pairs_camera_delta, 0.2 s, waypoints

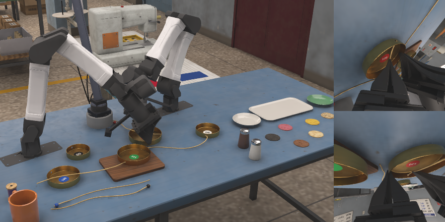R -66 107 1561, 55 68 49, -25 -42 87, 2. L -70 72 1617, -10 93 -36, 25 -32 -91, 0. Camera 782, 1 -90 -43

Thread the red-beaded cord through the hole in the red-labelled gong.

R: position x=+0 y=+0 z=+0 rotation rx=+0.0 ry=-0.1 rz=+0.3 grip=-2 | L: position x=+8 y=+0 z=+0 rotation rx=+0.1 ry=+0.5 rz=-0.1
